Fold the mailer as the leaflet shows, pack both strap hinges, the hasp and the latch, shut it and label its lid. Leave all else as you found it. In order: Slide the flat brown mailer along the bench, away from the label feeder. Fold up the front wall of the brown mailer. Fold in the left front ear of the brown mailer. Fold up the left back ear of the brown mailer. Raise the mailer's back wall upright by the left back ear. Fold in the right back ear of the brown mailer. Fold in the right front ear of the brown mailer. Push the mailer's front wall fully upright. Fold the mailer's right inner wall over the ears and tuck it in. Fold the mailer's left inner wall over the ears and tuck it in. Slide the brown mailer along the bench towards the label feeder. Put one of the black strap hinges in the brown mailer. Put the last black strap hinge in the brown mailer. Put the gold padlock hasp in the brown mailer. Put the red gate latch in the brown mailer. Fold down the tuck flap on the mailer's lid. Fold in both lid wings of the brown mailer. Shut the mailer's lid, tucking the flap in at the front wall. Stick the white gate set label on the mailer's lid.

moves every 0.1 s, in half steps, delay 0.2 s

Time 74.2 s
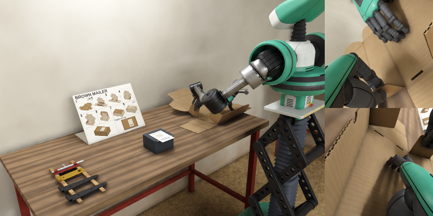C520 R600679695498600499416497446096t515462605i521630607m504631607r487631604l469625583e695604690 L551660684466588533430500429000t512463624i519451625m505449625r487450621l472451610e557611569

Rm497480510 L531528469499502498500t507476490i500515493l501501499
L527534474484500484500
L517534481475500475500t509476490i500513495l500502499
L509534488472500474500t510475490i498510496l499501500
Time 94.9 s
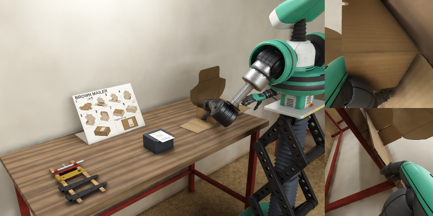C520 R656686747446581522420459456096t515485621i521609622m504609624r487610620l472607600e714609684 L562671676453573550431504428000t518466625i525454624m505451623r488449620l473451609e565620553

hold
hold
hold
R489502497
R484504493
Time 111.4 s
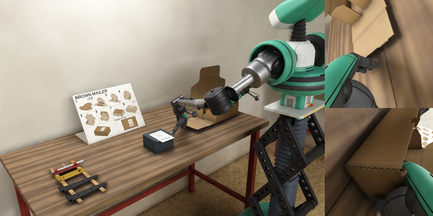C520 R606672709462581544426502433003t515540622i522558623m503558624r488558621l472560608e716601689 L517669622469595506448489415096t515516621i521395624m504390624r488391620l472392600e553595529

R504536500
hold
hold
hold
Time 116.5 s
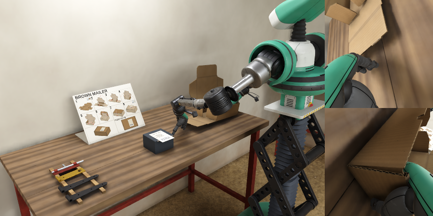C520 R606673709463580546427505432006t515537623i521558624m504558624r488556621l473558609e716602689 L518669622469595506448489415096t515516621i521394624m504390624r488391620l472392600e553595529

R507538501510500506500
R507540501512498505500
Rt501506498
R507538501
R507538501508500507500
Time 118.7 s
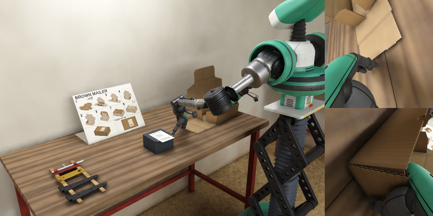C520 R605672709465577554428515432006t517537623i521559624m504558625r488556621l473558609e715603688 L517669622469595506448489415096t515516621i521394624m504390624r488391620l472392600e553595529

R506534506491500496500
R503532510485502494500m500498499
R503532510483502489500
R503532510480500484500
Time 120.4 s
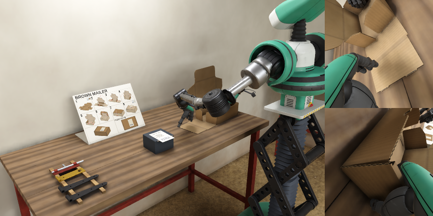C520 R604673709474589538428508431005t515536624i520556622m504557624r488556621l473557609e709602690 L529663637478597514437497422096t515516621i521393624m504390624r488391620l472392600e552600536

L553502571
L548502562501502497500i500498499e503514542
L546502554
L543502545
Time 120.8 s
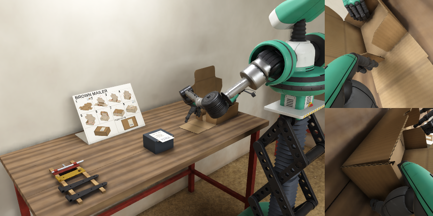C520 R604673709474589538428508431005t515536624i520556622m504557624r488556621l473557609e709602690 L542662653482597515433499426096t515516621i521393624m504390624r488391620l472392600e553607549

L536502535
L501502502
L461502467
L441502448
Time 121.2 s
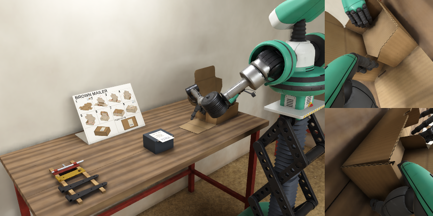C520 R604673709474589538428508431005t515536624i520556622m504557624r488556621l473557609e709602690 L550662661482597516432500426096t515516621i521394624m504391624r488391620l472392600e554609555

L443502452
L464502472
hold
hold
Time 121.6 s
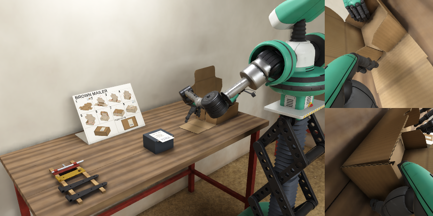C520 R604673709474589538428509431005t515536624i520556622m504557624r488556621l473557609e709602690 L539662650482597516433500426096t515516621i521394624m504391624r488391620l472392600e553606548

L498502505
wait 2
L498504505
L497506506
hold
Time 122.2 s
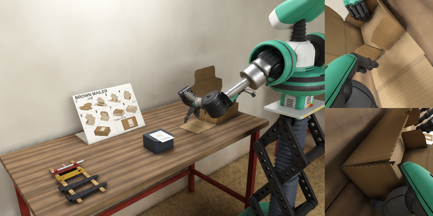C520 R604673709474589538428508431005t515536624i520556622m504557624r488556621l473557609e709602690 L539662650483597516433500426096t515516621i521394624m504391624r488391620l472392600e553605547

hold
hold
L471504473498492505500
L444506437498484508500
L436508421496482509500
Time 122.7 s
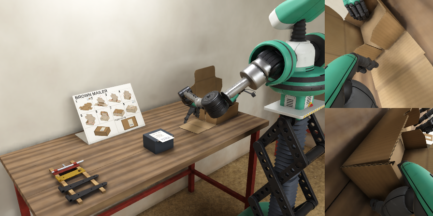C520 R604673709474589538428508431005t515536624i520556622m504557624r488556621l473557609e709602690 L539663650483597516433500426096t515516621i521394624m504391624r488391620l472392600e553606548

L438508422496482509500
L445508425496482509500
L453512432498484508500
L468528456497488506500
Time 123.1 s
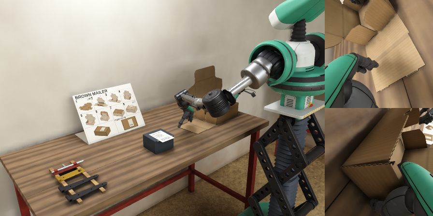C520 R604673709474589538428508431005t515536624i520556622m504557624r488556621l473557609e709602690 L526664633474596512443494418096t515516621i521394624m504390624r488391620l472392600e552599534

L486540483
L495530498
hold
L500502504
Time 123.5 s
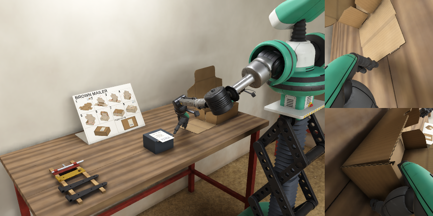C520 R604673709474589538428508431005t515536624i520556622m504557624r488556621l473557609e709602690 L519669623469595508451491414096t515516621i521394624m504390624r488391620l472392600e553595528

hold
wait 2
Lt502486504
Lt502481505
Lt501481505
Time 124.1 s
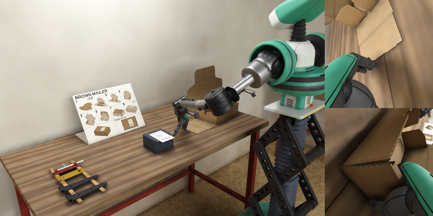C520 R604673709474589538428508431005t515536624i520556622m504557624r488556621l473557609e709602690 L519670622469595508450491414096t515516621i521394624m504390624r488391620l472392600e553595528

Lt502477502
Lt503475500
Lt503476498
Lt503476496
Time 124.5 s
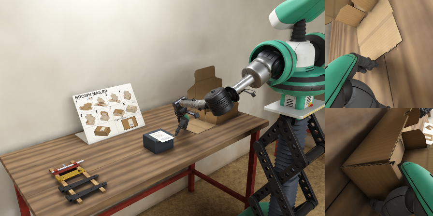C520 R604673709474589538428508431005t515536624i520556622m504557624r488556621l473557609e709602690 L519670622469595508450491414086t517493627i521393624m504390624r488391620l472392600e553595528

Lt503477493
Lt503478492
Lt503479490
Lt503480488
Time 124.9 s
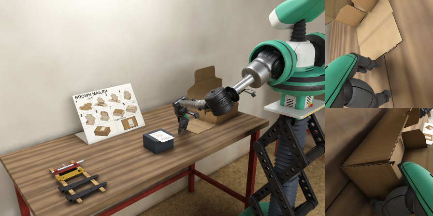C520 R604673709474589538428508431005t515536624i520556622m504557624r488556621l473557609e709602690 L519670622469595508450491414055t521462623i521393624m504390624r488391620l472392600e553595528

Lt503483488
L498504505t502485489
L498512505t502489491
L498520505
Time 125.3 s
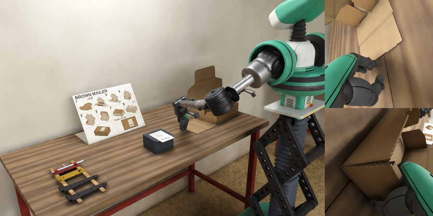C520 R604673709474589538428508431005t515536624i520556622m504557624r488556621l473557609e709602690 L519670622469595508450491414029t525436609i521393624m504390624r488391620l472392600e553595528

L500518504t495497497
L501510506t492499500
L503508510t493500500
L504506511t496501501
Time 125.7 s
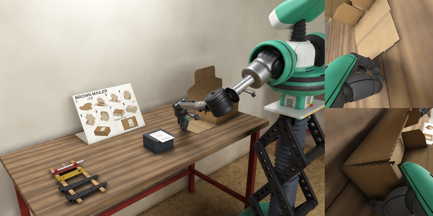C520 R604673709474589538428508431005t515536624i520556622m504557624r488556621l473557609e709602690 L519673622469595508450491414019t526426601i521393624m504390624r488391620l471394601e554597529

L506504510t498502502i501498499l500497498
L506504510t499503502
L506504510t499503503
L506506510t500503503
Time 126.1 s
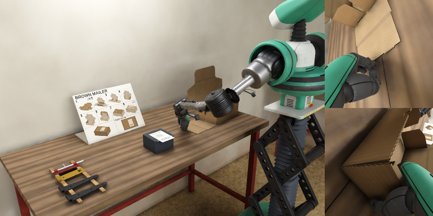C520 R604673709474589538428508431005t515536624i520556622m504557624r488556621l473557609e709602690 L520673624469595508450492414019t519426602i520393624m504390624r488391620l472395602e554598529

L503506510t499503503
Lt498503503
hold
Lt498502502
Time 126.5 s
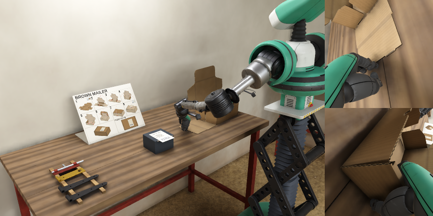C520 R604673709474589538428508431005t515536624i520556622m504557624r488556621l473557609e709602690 L521673625469595508450492414022t518430605i520396624m504390624r488391620l472394601e554598529

Lt499502502
L502504508
L503504510
Lt500500501
L501506506t501500501
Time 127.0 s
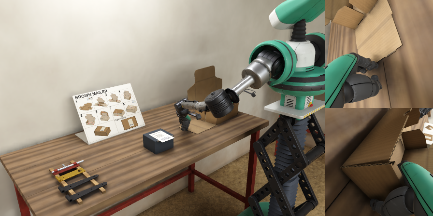C520 R604673709474589538428508431005t515536624i520556622m504557624r488556621l473557609e709602690 L522673625469595508450492414025t515434609i520396625m504390624r488391620l472394601e554598530

hold
Lt499501501
hold
L502504508
L506504510t499500501
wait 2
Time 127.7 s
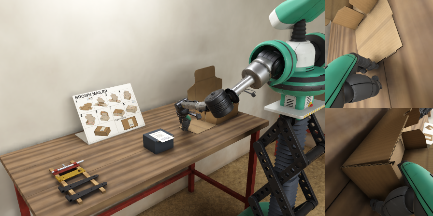C520 R604673709474589538428508431005t515536624i520556622m504557624r488556621l473557609e709602690 L522673625469595508451492414026t515435611i520397625m504390624r488391620l472394601e554598530

L502506508i501494498
hold
L502508508500500500500t500499499
L501512506510500492500
L498518505522500486500
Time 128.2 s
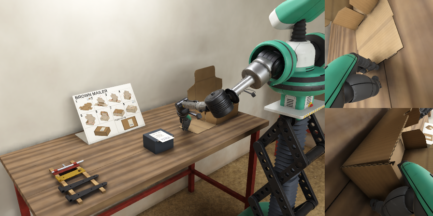C520 R604673709474589538428509431005t515536624i520556622m504557624r488556621l473557609e709602690 L523673626469595509451492413024t514434612i519399626m504391624r488391620l472394601e554598530

L497520504527500483500t501499499i501495498
L497518504530500483500
L498514505528500484500
L498510505524500486500t500499499
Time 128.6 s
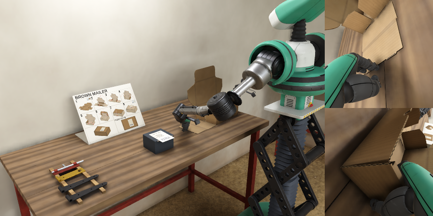C520 R604673709474589538428509431005t515536624i520556622m504557624r488556621l473557609e709602690 L523675626479595524451511414022t515433610i519401626m504391624r488391620l472394601e556601528

L499502507519500489500
L500494509514500492500
L503484510509500495500
L507476512
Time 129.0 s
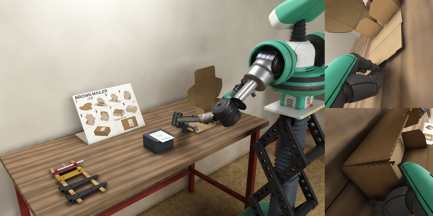C520 R604673709474589538428508431005t515536624i520556622m504557624r488556621l473557609e709602690 L523676626488591540452530417020t515432609i519403627m504391624r488391620l472393601e561608528

L509470516498500501500t500501501
L511468519492500502500
L514466522489500504500
L515466523490500506500t499501501e477462492
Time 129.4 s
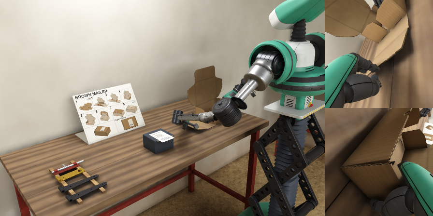C520 R604673709474589538428509431005t515536624i520556622m504557624r488556621l473557609e709602690 L524671627488590542453532418020t515433610i519405627m504391624r488391620l472393601e562606526

L518470524491502505500
L518476524493502504500
L518486524
L517492523497500499500m500501500
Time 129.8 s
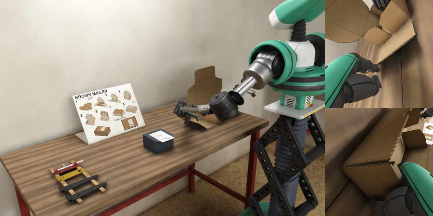C520 R604673709474589538428509431005t515536624i520556622m504557624r488556621l473557609e709602690 L527664630484592536452524416021t514433611i519405627m504390623r488391620l472393601e557599525

L510498517
L504502511t500499499i501491497
Lm501502501
hold
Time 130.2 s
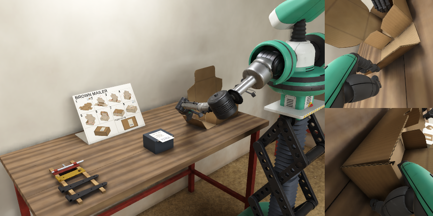C520 R604673709474589538428509431005t515536624i520556622m504557624r488556621l473557609e709602690 L529662633484592535452524416022t514434611i519404627m503389623r488391620l472393601e556598525

L501502506t501499499
L496486500
L487472493
L472482479492500498500
L463506466488500495500m500503501
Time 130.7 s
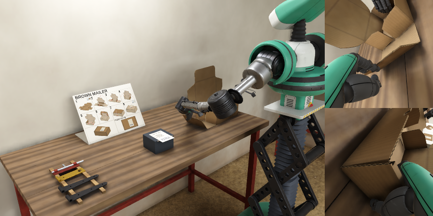C520 R604673709474589538428508431005t515536624i520556622m504557624r488556621l473557609e709602690 L528660632484592535452524416021t515432610i520403627m504389623r488391620l472393601e556597525

L461538467484498493500m499500500
L469564474483498491500t499501501m500499500
L482574487m500499500
L496572500
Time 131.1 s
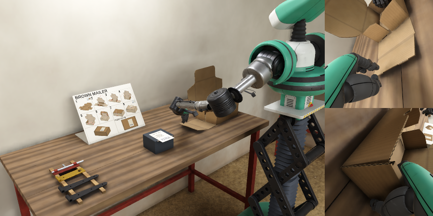C520 R604673709474589538428508431005t515536624i520556622m504557624r488556621l473557609e709602690 L522664624488596527453518413021t515432609i520400626m504391624r488391620l472393601e555595524

L507546512t500501501
L513512520
L517486523503500501500e494490497
L517472523504502500500
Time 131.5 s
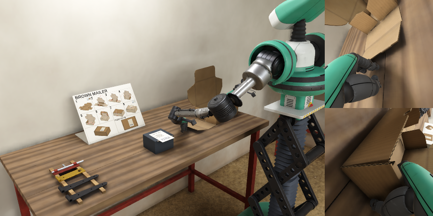C520 R604673709474589538428508431005t515536624i520556622m504557624r488556621l473557609e709602690 L522675624489596524454517413023t515433611i520399626m504390624r488391620l472393601e557603529

L520464523504502500500
L525462528501502502500t500500499
L527462533498502505500t500499499
L528466535497504506500
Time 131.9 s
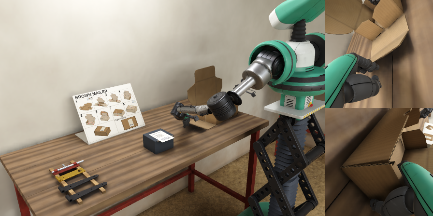C520 R604673709475589538428509431005t515536624i520556622m504557624r488556621l473557609e709602690 L525668628489595527453519414021t515434611i520399626m503395625r488391620l472393601e556600528

L521482525496504505500t500499499r500499500
L510498513r500499500
hold
L501506506
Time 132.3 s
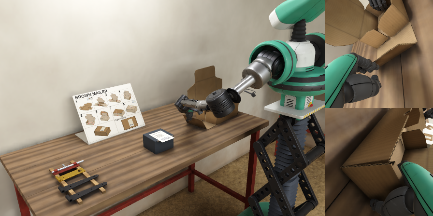C520 R604673709474589538428508431005t515536624i520556622m504557624r488556621l473557609e709602690 L529662632485595527452517414020t515432610i520399626m502395624r488391620l472393601e554597527

Li501495498m500494499
Lm500493499
Lt500500501m500491498
Lm500491498
Lt500501501m501491498
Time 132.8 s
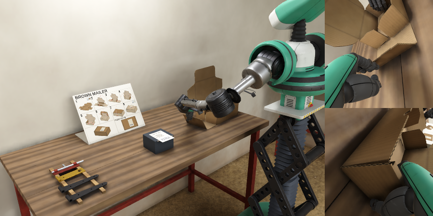C520 R604673709474589538428509431005t515536624i520556622m504557624r488556621l473557609e709602690 L529662632486595527451517414021t515432609i520399626m502393624r488390620l472393601e554597527

Lm502494499
Lm502498501
Lm503504502
Lm502508503
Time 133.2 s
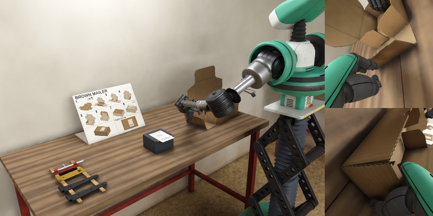C520 R604673709474589538428508431005t515536624i520556622m504557624r488556621l473557609e709602690 L530662632486595527451517414026t515433611i521399626m502385623r488390620l472393601e554597527

Lm502509502
Lm500505500
Lm499498498
hold
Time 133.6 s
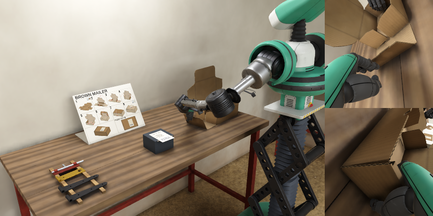C520 R604673709474589538428508431005t515536624i520556622m504557624r488556621l473557609e709602690 L530662632486595527451517414022t515433611i521399626m503394626r488390620l472393601e554597527

Lm500490498
Li501496499m501490498
Lm502490498
Li501496499m502490497
